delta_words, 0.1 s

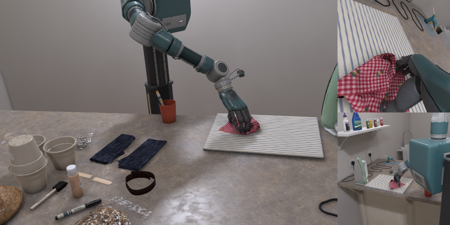R 213 620 1210, 0 100 -2, 48 -2 -88, 86, tips 15 -1 124, 21 99 125, 4 100 125, -13 95 122, -28 95 107. Camera 1558, -4 41 91, 100 10 0

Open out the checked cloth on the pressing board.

R right 2 down 1 near 3 tipaway 0 open 6t500497500i500503500m500502500r500504500l500504498
